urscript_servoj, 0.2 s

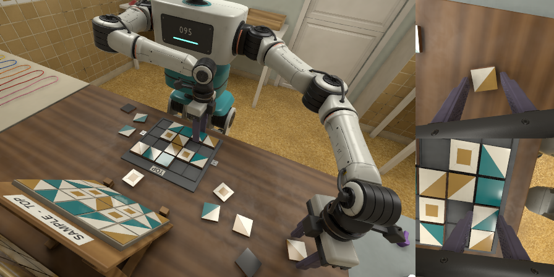R joints 95 -15 -98 89 -85 81 12, 300 149 32, 0 0 -100, -100 0 0, 47. L joints 85 53 -87 41 -91 87 -85, 543 557 25, 0 0 -100, 96 29 0, 62. Torso joints 352. Base. Camera 792 360 555, -66 -24 -71, -42 90 9
servoj([1.6502, -0.2533, -1.7150, 1.5476, -1.4903, 1.4128, 0.2157]) # right
rq_move(162) # right
servoj([1.4841, 0.9197, -1.5205, 0.7104, -1.5894, 1.5170, -1.4830]) # left
rq_move(132) # left
set_torso([0.352])
set_base([0.000, 0.000, 0.0000])

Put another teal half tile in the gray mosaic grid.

servoj([1.6421, -0.2540, -1.7248, 1.5475, -1.4993, 1.4039, 0.2167]) # right
rq_move(180) # right
servoj([1.4713, 0.9181, -1.5196, 0.7079, -1.5874, 1.5039, -1.4845]) # left
